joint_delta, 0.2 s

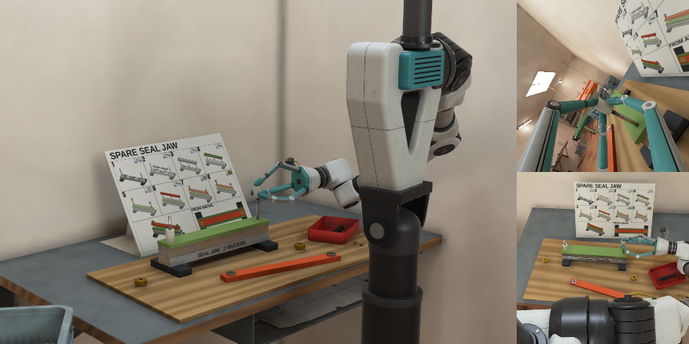R joints 32 55 -63 58 -9 78 -126, 556 -256 168, 23 97 -2, 0 -2 -100, 19, tips 0 -15 198, 14 8 198, -15 9 199. Torso joints 465. Base. Camera -739 1330 674, 62 -76 -22, -77 -63 0

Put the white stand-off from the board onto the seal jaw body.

R499490497483499508493485t500504499i485494494m514496496
